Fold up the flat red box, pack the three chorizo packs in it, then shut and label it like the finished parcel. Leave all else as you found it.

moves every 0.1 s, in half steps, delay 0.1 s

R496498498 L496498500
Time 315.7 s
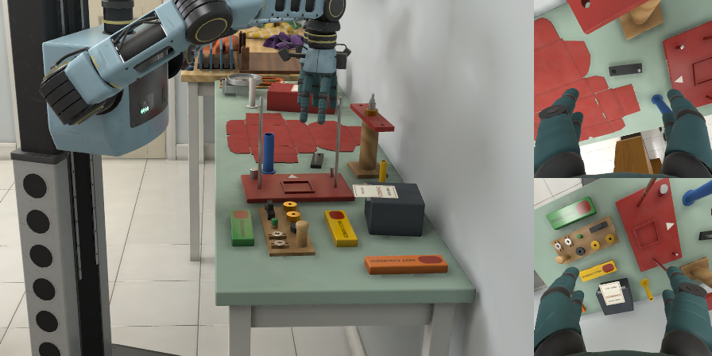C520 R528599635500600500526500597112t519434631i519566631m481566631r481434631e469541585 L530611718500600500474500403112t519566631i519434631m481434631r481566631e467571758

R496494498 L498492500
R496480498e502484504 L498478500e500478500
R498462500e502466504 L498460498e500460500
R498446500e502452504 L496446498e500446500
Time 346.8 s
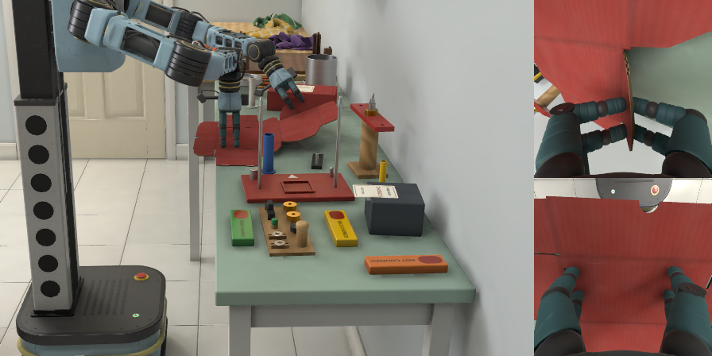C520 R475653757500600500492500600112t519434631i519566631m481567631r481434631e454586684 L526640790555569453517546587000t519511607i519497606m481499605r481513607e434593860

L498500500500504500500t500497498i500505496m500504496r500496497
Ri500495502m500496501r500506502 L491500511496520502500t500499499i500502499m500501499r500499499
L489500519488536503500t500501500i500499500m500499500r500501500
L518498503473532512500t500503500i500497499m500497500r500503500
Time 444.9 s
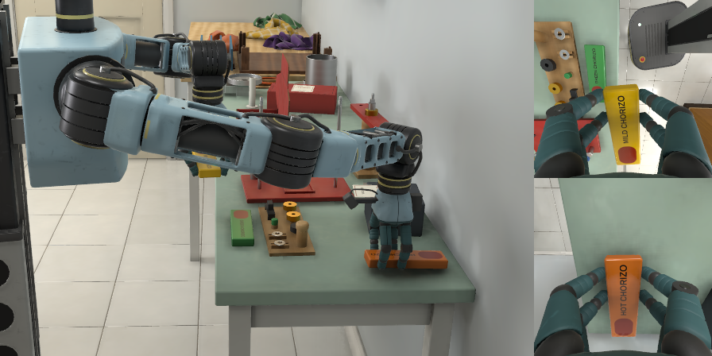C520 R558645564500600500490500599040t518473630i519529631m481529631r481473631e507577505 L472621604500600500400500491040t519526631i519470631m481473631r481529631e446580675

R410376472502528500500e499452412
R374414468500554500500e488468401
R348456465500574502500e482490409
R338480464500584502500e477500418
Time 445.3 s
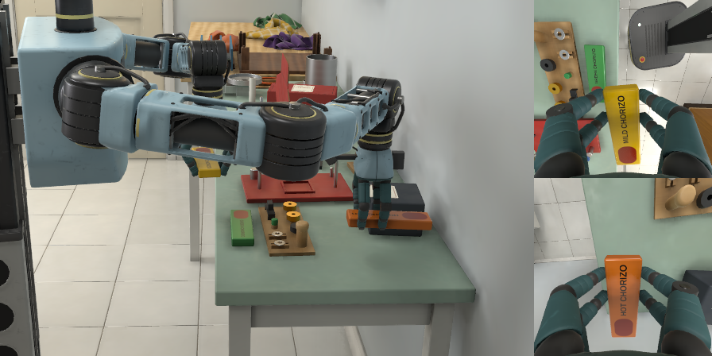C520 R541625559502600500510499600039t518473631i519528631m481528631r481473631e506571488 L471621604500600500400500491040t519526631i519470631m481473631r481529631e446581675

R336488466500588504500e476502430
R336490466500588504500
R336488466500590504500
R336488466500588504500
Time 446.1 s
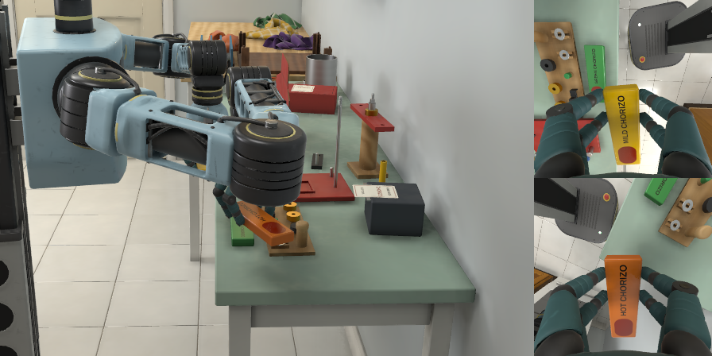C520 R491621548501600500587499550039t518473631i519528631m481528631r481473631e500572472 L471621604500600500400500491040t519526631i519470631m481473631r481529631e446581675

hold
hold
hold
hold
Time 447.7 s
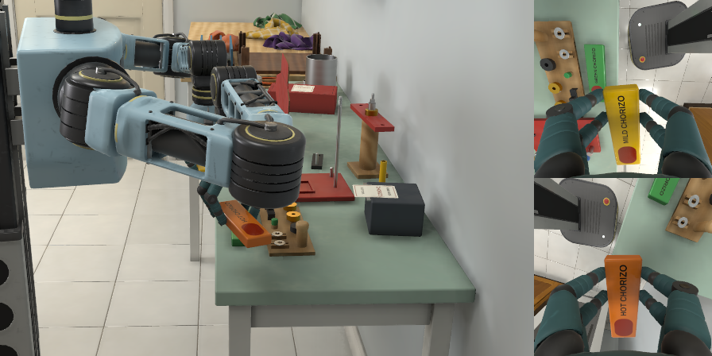C520 R486621549500600500591500543039t518473631i519528631m481528631r481473631e499572474 L471621606500600501400500491040t519526631i519470631m481473631r481529631e446581677

B501524497
L498500504 B501530496
B501535495
B502540494
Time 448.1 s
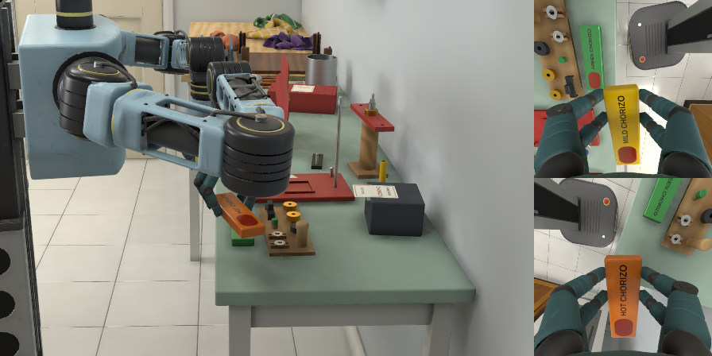C520 R483621560500600500591500541039t518473631i519528631m481528631r481473631e495572485 L469621617500600500400500492040t519526631i519470631m481473631r481529631e445581688

B502545494
B502549493
B502553492
B502558491
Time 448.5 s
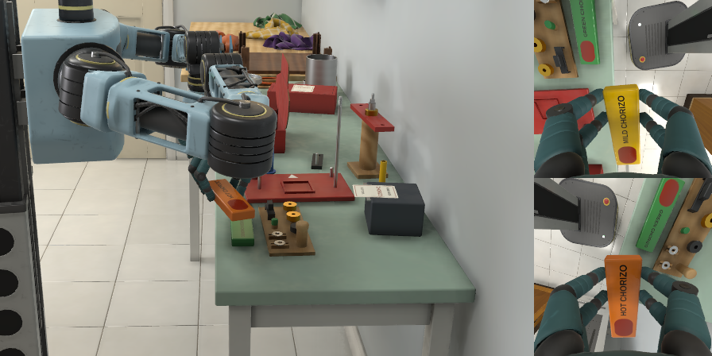C520 R479621579500600500592500539039t518473631i519528631m481528631r481473631e489572504 L466621637500600500400500494040t519526631i519470631m481473631r481529631e443581708

B502561491
B503564491
B503566491
B503568490
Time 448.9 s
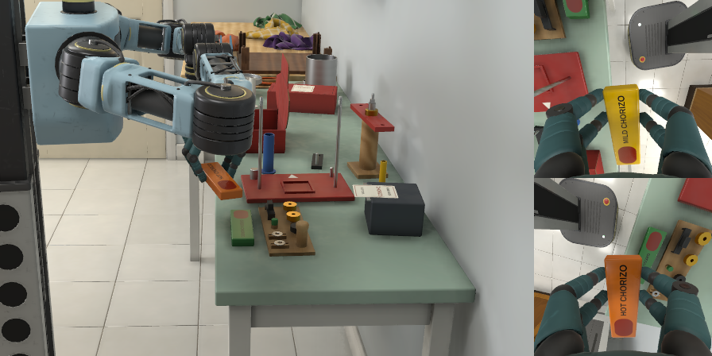C520 R473621604500600500593500537039t518473631i519528631m481528631r481473631e482572529 L462621662500600500400500497040t519526631i519470631m481473631r481529631e441581734

B503570490
B503571490
B503571490
B503571489
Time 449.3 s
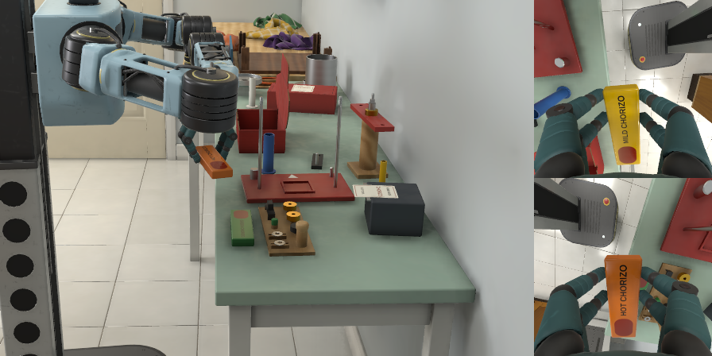C520 R468621633500600500594500534039t518473631i519528631m481528631r481473631e474572557 L458621691500600500400500500040t519526631i519470631m481473631r481529631e440581763

B503570489
B503569490
B503567491
B502565491
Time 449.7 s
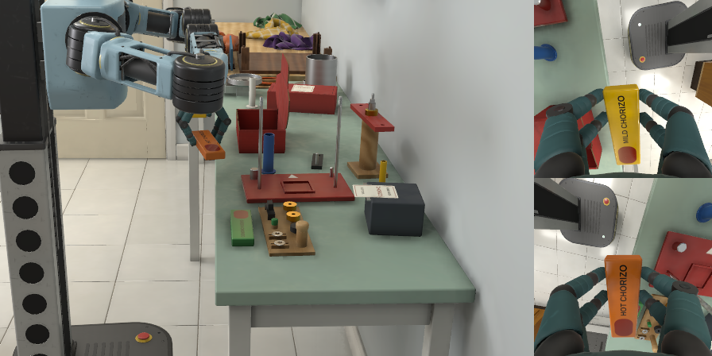C520 R465621657500600500595500531039t518473631i519528631m481528631r481473631e469572578 L456621715500600500400500503040t519526631i519470631m481473631r481529631e440581785

B502562491
B502559491
B503556492
B502552492
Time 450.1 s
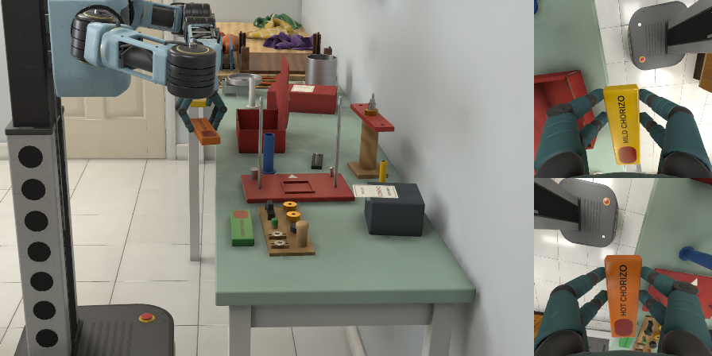C520 R461621684500600500596500529039t518473631i519528631m481528631r481473631e463572608 L454621743500600500400500506040t519526631i519470631m481473631r481529631e440581816

B502547493
B502542494
B502537495
B501532495
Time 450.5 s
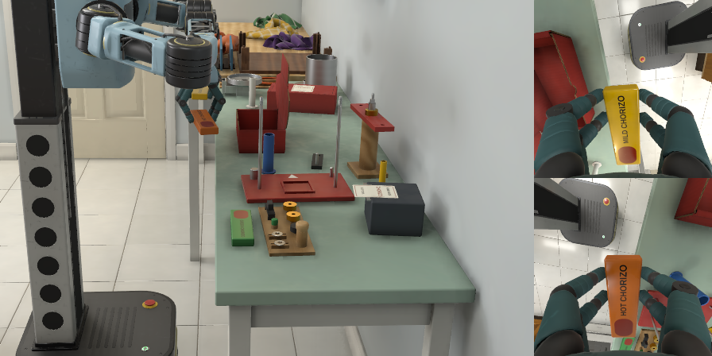C520 R459621702500600500596500527039t518473631i519528631m481528631r481473631e460572626 L454621761500600500400500508040t519526631i519470631m481473631r481529631e441581834

B500526496
B500521497
B501515498
B501509499
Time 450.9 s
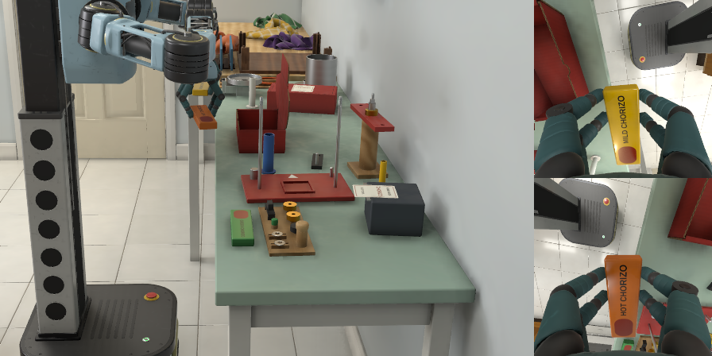C520 R458621710500600500597500526039t518473631i519528631m481528631r481473631e458572633 L454621769500600500400500509040t519526631i519470631m481473631r481529631e441581841

hold
hold
hold
hold
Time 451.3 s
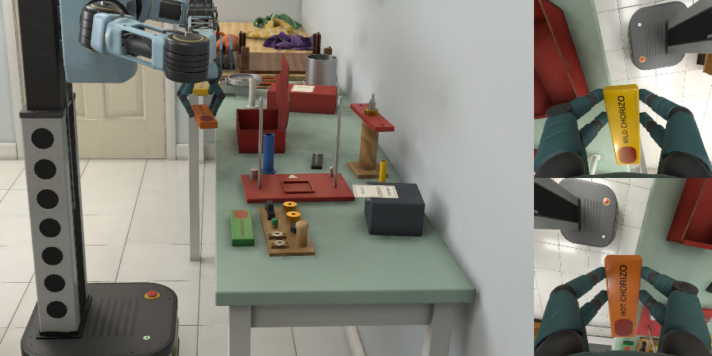C520 R459621711500600500597500526039t518473631i519528631m481528631r481473631e458572635 L454621770500600500400500509040t519526631i519470631m481473631r481529631e442581844

hold
R516506535500504500500 L510502535500496500500
R534512570500508500500 L522506567500492500500
R550520607500512500500 L534512604500488500500
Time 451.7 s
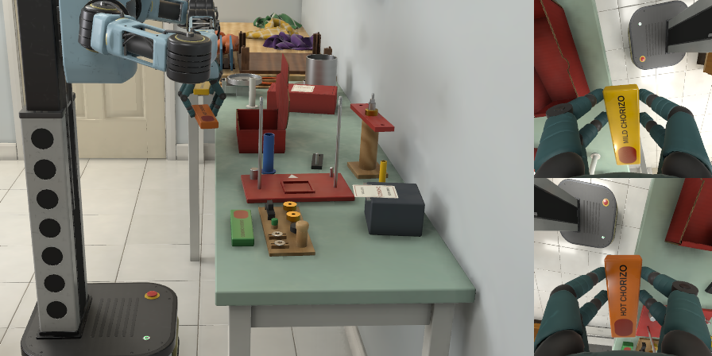C520 R460622714500600500597500524039t518473631i519528631m481528631r481473631e459573636 L455621773500600500400500508040t519526631i519470631m481473631r481529631e441581845

R558522626500514500500 L539514621500488500500
R560524634500514498500 L537512618500488500500
R562524634500514498500 L530510598500490500500
R560524632502516498500 L519504557
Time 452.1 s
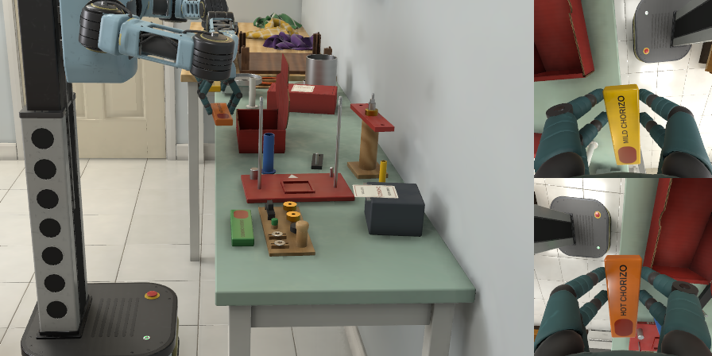C520 R472627739499600499599501515039t518473631i519528631m481528631r481473631e471576663 L462624795499600499400499500040t519526631i519470631m481473631r481529631e420576859

R564524628502516498500e514502629 L505500518502498498500
R575522613 L498498496
R588520596502506496500
R588530575
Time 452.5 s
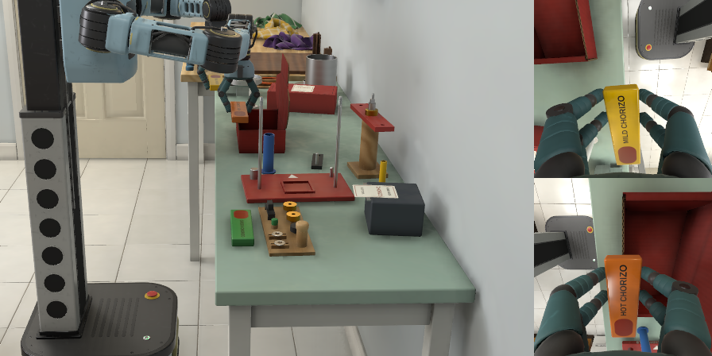C520 R485631760498600499600502508039t518473631i519528631m481528631r481473631e472577685 L463624797500600500400500499040t519526631i519470631m481473631r481529631e419575859

R577544557
R548570531
R523586509
R506582498
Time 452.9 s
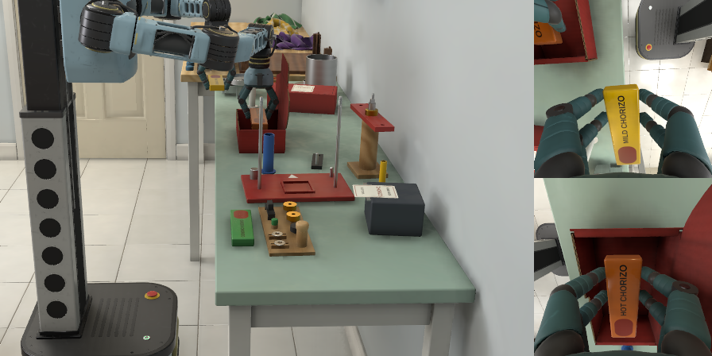C520 R495640768499600499600501508039t518473631i519528631m481528631r481473631e470579695 L463624797500600500400500499040t519526631i519470631m481473631r481529631e419575859

R500566496
R498540496
hold
hold
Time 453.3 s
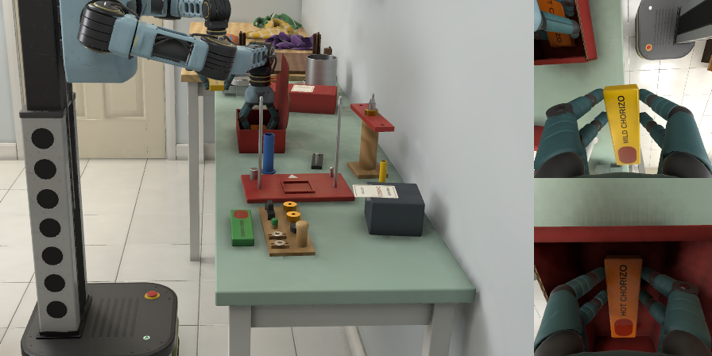C520 R495651767500600500600500508039t518473631i519528631m481528631r481473631e468585697 L463624797500600500400500499040t519526631i519470631m481473631r481529631e419575859

R498498498
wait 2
Lt500492498i500514498m500514496r500486497
hold
R498498496 L498498496
hold
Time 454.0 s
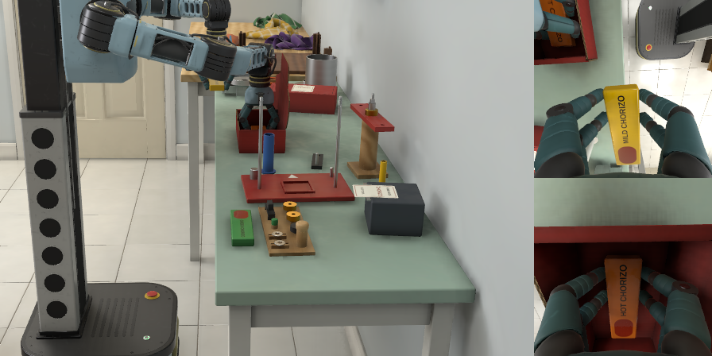C520 R495651767500600500600500508039t518473631i519528631m481528631r481473631e468585696 L463624797500600500400500499040t519526631i519470631m481473631r481529631e419575859

hold
hold
R498500498t500506499i500490498m500490498r500510498
R500496498t500502500i500496500m500496500r500503500
R500462502t500499500i500501500m500501500r500499500e506476502
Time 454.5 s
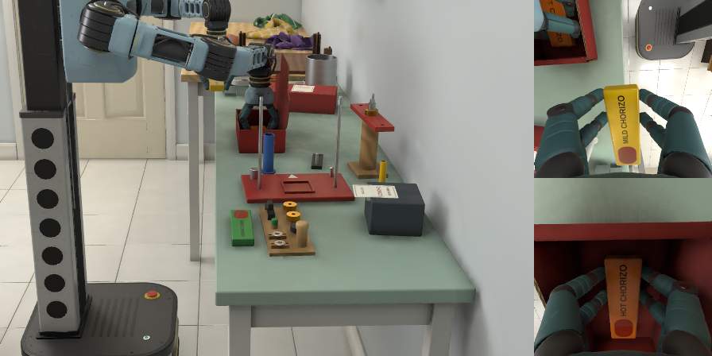C520 R495651767500600500600500508040t518473631i519529631m481528631r481473631e468585696 L463624797500600500400500499040t519526631i519470631m481473631r481529631e419575859

R498420502t500497500i500503500m500503500r500497500
R485392487t500495500i500505500m500505500r500495500
R468390462
R444418424i500502500m500503500
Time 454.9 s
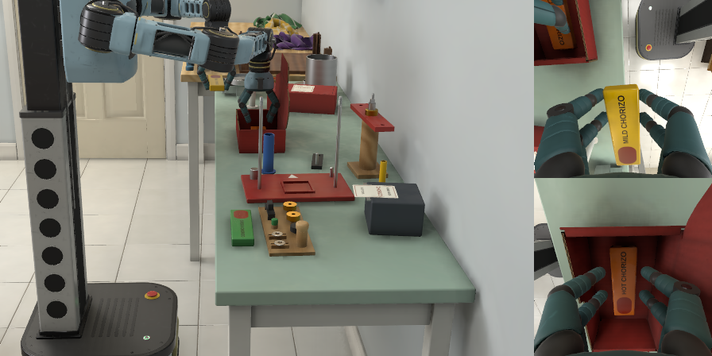C520 R494636765501600500600499508049t518468631i519533631m481533631r481468631e471578692 L463624797500600499400500499040t519526631i519470631m481473631r481529631e419575859

R429450387i500501500e512488374
R428478363t500499500e501496358
R439492354r500499500e487498357
R449500351
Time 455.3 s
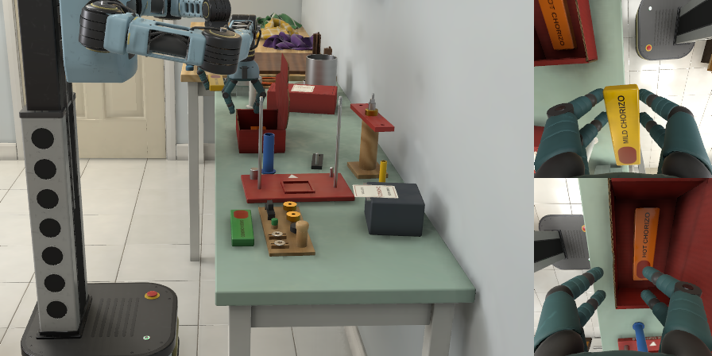C520 R484629747501600501600499508050t518467631i519533631m481534631r481467631e472576674 L463624797500600499400500499040t519526631i519470631m481473631r481529631e419575859

R455502351 L500498492
R455502351 L512504463
R455502351 L529508426502502500500
R455502351498498502500 L543514390e613534427
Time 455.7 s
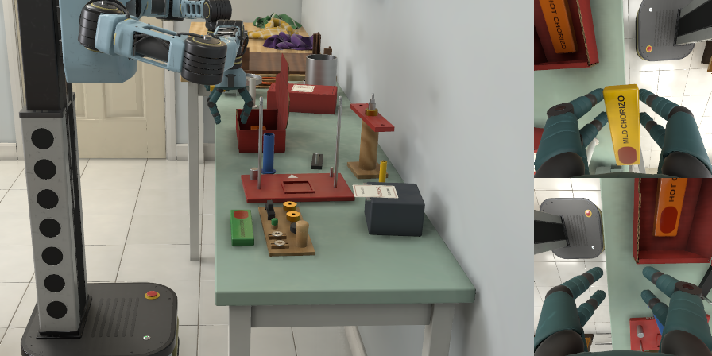C520 R476629722501600501600499508051t518466631i519534631m481534631r481466631e466576648 L464625793500600499400500499040t519526631i519470631m481473631r481529631e421576858

R457502349 L552516369
R463502347 L553518357500502498500
R471502348 L551518357
R481504349 L556518363498504498500
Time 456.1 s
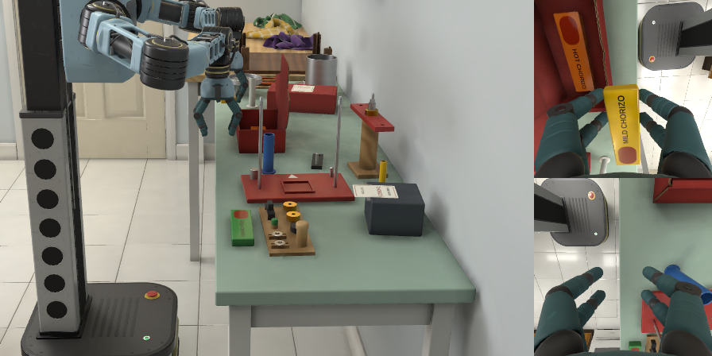C520 R470630695501600501600499509051t518466631i519534631m481534631r481466631e447574625 L474628771499600501400499500040t519526631i519470631m481473631r481529631e442582843

R491506347 L568516374
R497506348 L588516397
R501504348 L603520424
R501504348e389472485 L587546455e524500429
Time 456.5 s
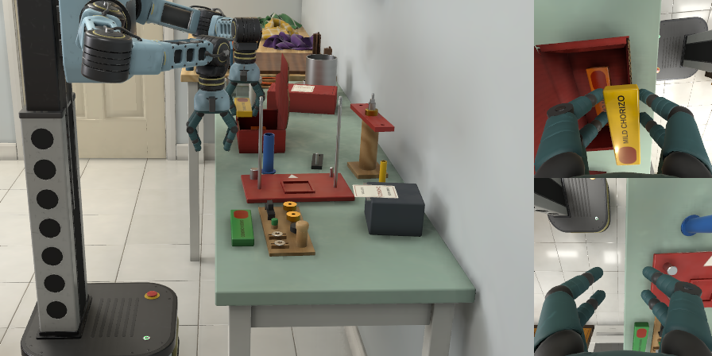C520 R469631665500600501600500509051t518466631i519534631m481534631r481466631e416566610 L490632748499600500400499502040t519526631i519470631m481473631r481529631e457585817

R503504350e406480494 L555572477
R511504354 L524582493
R520504361 L508572502
R532506368 L500544506500500498500
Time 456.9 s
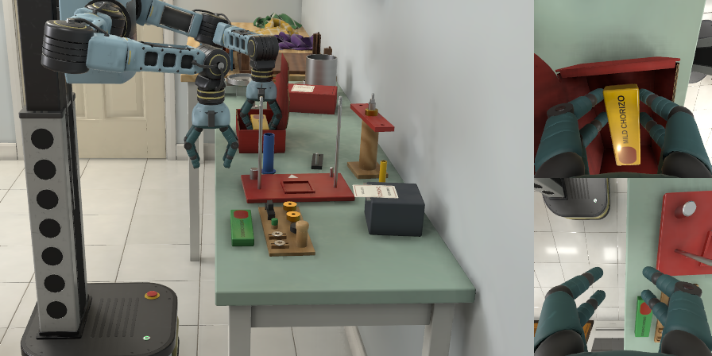C520 R471632639500600501600500509051t518466631i519534631m481534631r481466631e401563609 L497645745499600500400499502040t519526631i519470631m481473631r481529631e458589811

R544508374498502500500 L500514504
R553508379
R557508383496502500500
R554506397496502500500
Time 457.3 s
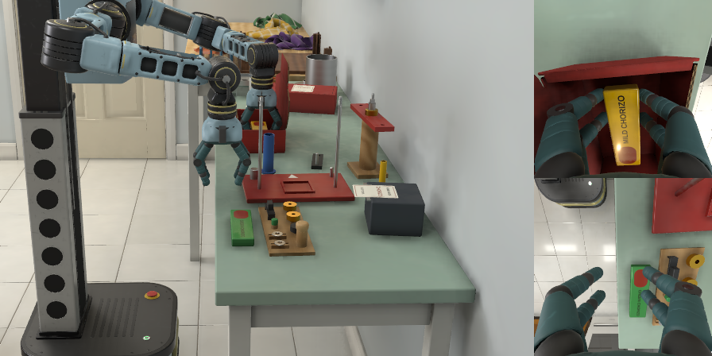C520 R479633619500600501600500508051t518466631i519534631m481534631r481466631e403563609 L497647745500600500400500502040t519526631i519470631m481473631r481529631e458589811

R545506415
R529504446
hold
hold
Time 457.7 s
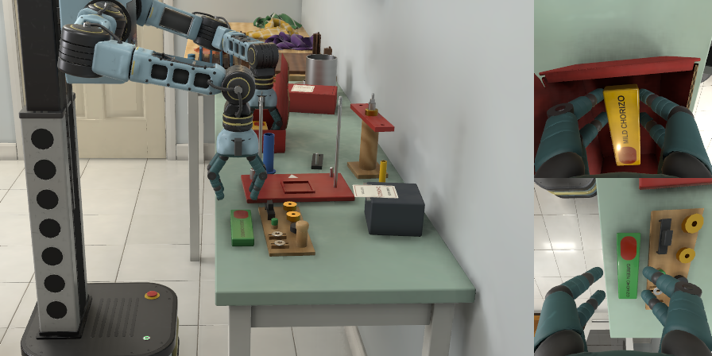C520 R487634605500600500600500507051t518466631i519534631m481534631r481466631e411565610 L497647745500600500400500502040t519526631i519470631m481473631r481529631e458589811

hold
hold
L498498502
hold
R498498504 L498498506
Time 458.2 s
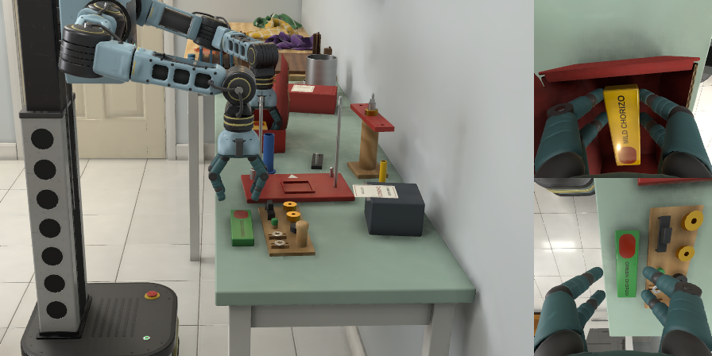C520 R487634605500600500600500507051t518466631i519534631m481534631r481466631e411565610 L497647745500600500400500502040t519526631i519470631m481473631r481529631e458589811

hold
R498498504
hold
hold
R504526498t500497500i500504500m500503500r500497500 Lt500496500i500507499m500507499r500493499
